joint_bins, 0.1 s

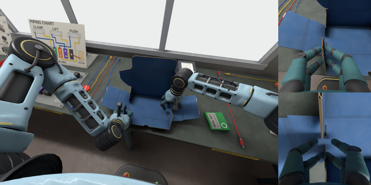R joints 79 29 -97 90 81 -76 -30, 484 -85 36, 1 4 -100, -5 100 4, 32, tips 19 -24 131, 19 24 131, -19 7 126, -19 -7 126. L joints 100 28 -143 142 -164 87 47, 378 141 55, 73 3 -68, 5 -100 0, 5, tips 19 9 131, 19 -12 131, -19 -9 131, -19 11 131. Torso joints 665. Base. Head 11 52. Camera 127 15 578, 61 12 -78, 20 -98 0

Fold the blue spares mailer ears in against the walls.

128 128 128 128 128 128 128 71 128 128 128 128 128 128 128 128 128 128 128 128 129 128 129 127 132 126 126 0 128 128 128 128 129 128 128 128 128 128 128 128 128 128 128 128 128 128
